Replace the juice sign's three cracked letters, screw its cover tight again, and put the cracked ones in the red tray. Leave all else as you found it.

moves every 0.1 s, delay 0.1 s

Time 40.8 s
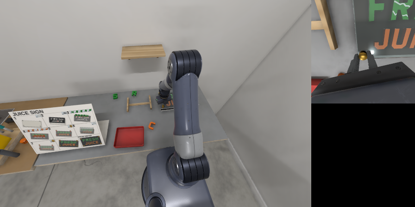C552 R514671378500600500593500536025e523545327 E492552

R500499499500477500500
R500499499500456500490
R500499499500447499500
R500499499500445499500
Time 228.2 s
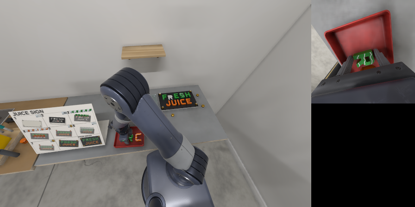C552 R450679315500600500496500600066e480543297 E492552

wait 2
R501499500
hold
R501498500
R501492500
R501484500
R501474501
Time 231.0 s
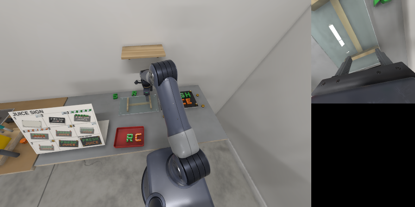C552 R484666405500600500502500600074e508563339 E492552

R514500533501501500500
R510500524501501500500
R507500516
R503499508
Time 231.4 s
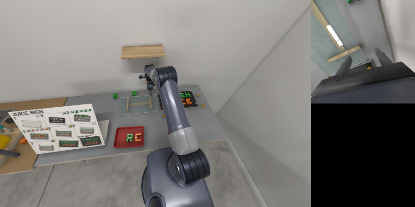C552 R489666418500600500503500600074e511572344 E492552

hold
hold
hold
hold
hold
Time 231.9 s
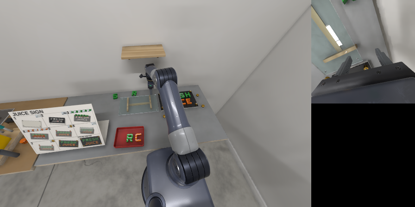C552 R490666419500600500503500600074e511573345 E492552

R501499498
hold
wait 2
B500504500
B500514500
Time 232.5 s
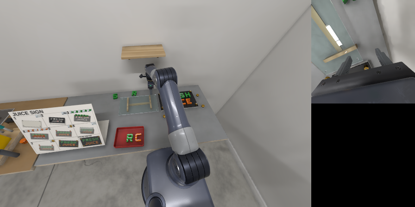C552 R490666419500600501503499600074e510572345 E492552

R499499499500501500500 B499528499
B499542499
R498500498500500500500 B499551499
R499500499 B499556499
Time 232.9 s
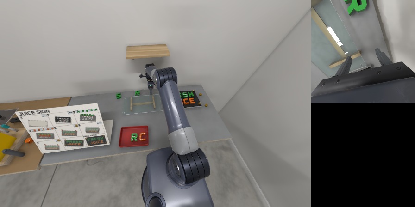C551 R482670420500600500502500600074e501576346 E492552

B499557499
B499553499
B499545499
B500533500
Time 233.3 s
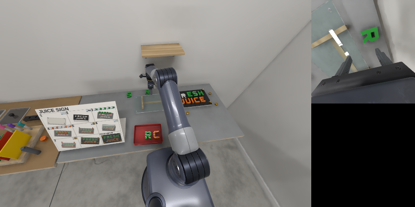C553 R482673417500600500504500600074e501580343 E492552

B500519500
hold
hold
hold
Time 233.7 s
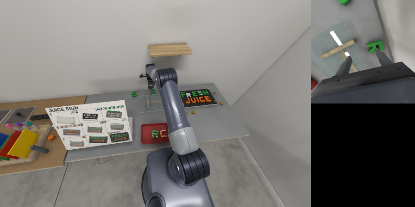C552 R489670420500600500502500600074e512576346 E492552

hold
hold
hold
hold
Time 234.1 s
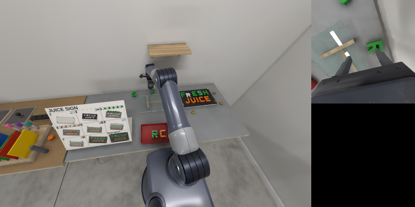C552 R488670420500600500502500600074e511576346 E492552

R500502505500500500494
R499505512
R498508518500501500500
R497509520
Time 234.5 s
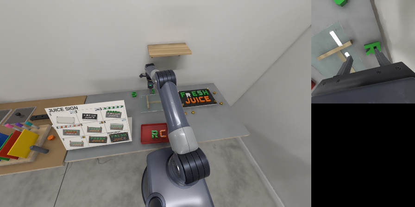C552 R488672425500600500502500600068e510583349 E492552

R498512518500501500500
R499514514
R499516508500501500503
R500516502
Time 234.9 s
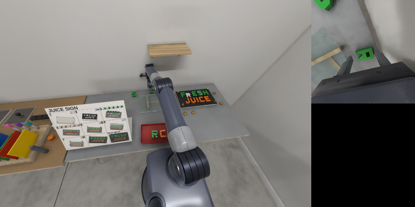C552 R487678431500600499504501600070e509598353 E492552

R500514499501500500496
R501511499
R501506499
hold
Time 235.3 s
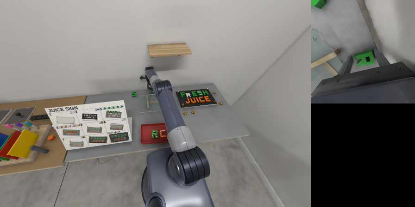C552 R487684431500600500504500600066e509601353 E492552

hold
R500499499500500500485
hold
hold
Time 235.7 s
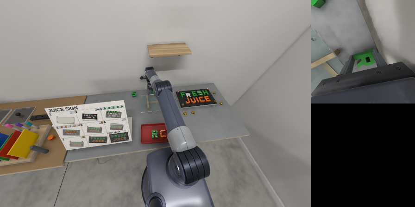C552 R486684432500600500504500600055e509601353 E492552

R501499499
hold
R501499499500500501494
hold
R501499499500500500500
hold
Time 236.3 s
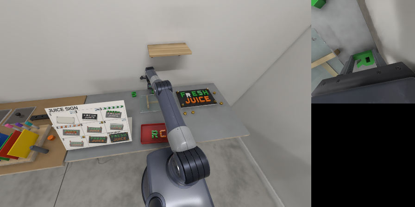C552 R487684431500600500504500600055e509601353 E492552

R500498499
R501492499
R501484497
R504476493
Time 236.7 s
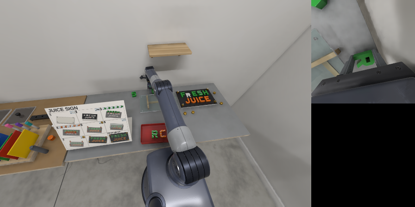C552 R487680431500600500504500600055e509598353 E492552

R507470488500499500500
R518472479500498500500
R530479469500497500500
R540485470500497500500
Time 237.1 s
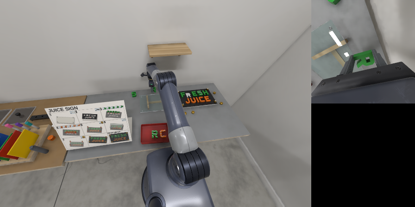C552 R494670423500600501501499600055e514577347 E492552

R546490477499497500500
R550495488499497500500
R553497495
R553499499500498500500
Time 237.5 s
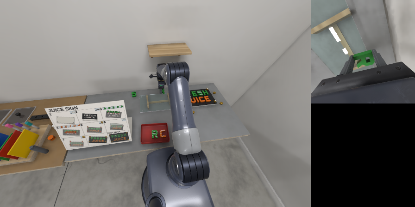C552 R515667417499600500497500600055e525567344 E492552

R553499499500497499500
R553499499500497499500
R553499499500498500500
R553499499500498500500
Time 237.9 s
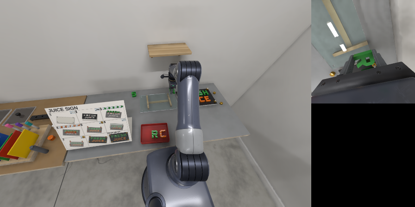C552 R538667417499600500493500600055e536566344 E492552

R552499500500498500500
R552499500500497499500
R552499500
R547503499500498500500
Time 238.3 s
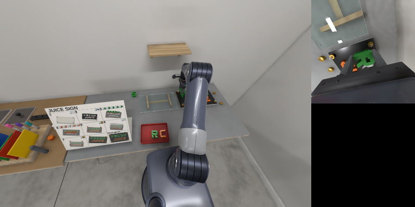C552 R561667418500600500490500599055e548569344 E492552

R540508499500498500500
R525514499
R509518499
R502516499
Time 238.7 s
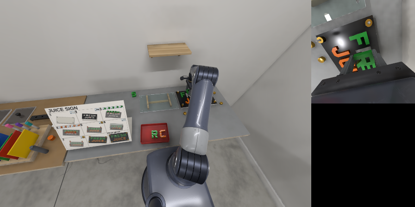C552 R572673418500600500488500599055e554574346 E492552

R500510499
R500505499
hold
hold
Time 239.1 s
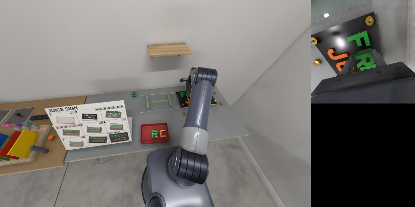C552 R573676418500600500488500599055e554576346 E492552

hold
hold
R499499499
hold
R499499499
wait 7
R499499500
R499501500500499500500
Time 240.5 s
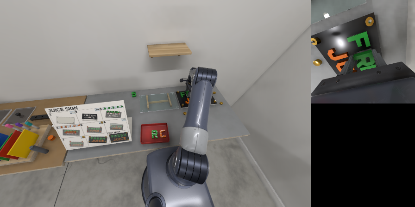C552 R572676418500600500488500599055e554576346 E492552

R499503499
R500503499
R500503499
R500503499
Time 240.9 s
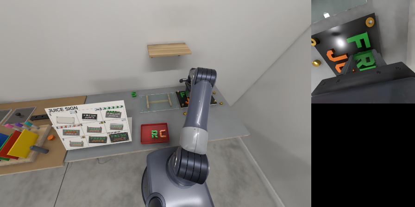C552 R572678418500600500487500599055e554577347 E492552

R500504499
R500504499
R499505499
hold
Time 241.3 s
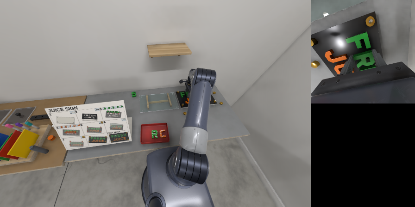C552 R572680418500600500487500599055e554578348 E492552

R499501499
hold
hold
R500499499500500500500
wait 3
R500499499500500500514
R500499499500500500511
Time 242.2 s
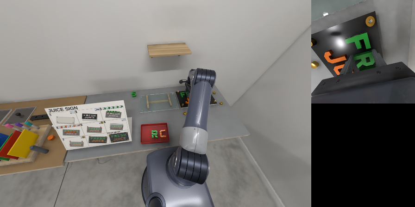C552 R572680418500600500487500599055e554578347 E492552

hold
hold
R500497499
R499493499
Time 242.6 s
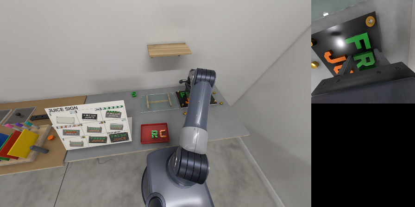C552 R572680418500600500487500599066e554578347 E492552

R500486499
R503477499
R512475501
R527483503
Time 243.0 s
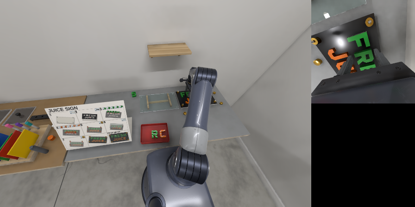C552 R573672418500600500487500599066e555574345 E492552

R541491504
R547496504
R545499505
R539502504
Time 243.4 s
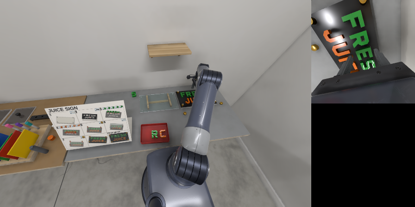C552 R591669420500600500487500599066e565583346 E492552

R530503502
R519505501
R510506500
hold
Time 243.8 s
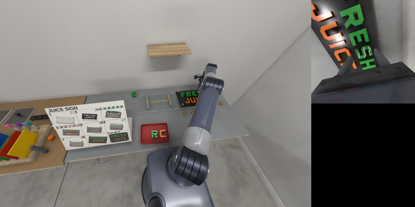C552 R602671422500600500487500599066e569592347 E492552

hold
R499499500
hold
hold
